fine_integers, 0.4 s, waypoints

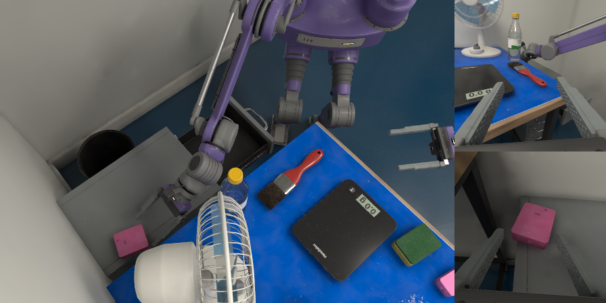R 733 -524 670, 56 -61 -56, -74 -68 0, 80. L 529 98 855, 18 -98 -8, -96 -19 19, 80. Camera 1002 -298 1707, -45 -3 -89, -9 100 1
73344,-52416,66961,22741,-9970,12014,8000,52892,9754,85453,14769,-10062,11680,8000

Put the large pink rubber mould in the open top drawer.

74863,-54135,63823,22674,-10059,11979,8000,52912,9744,85445,14769,-10060,11678,8000
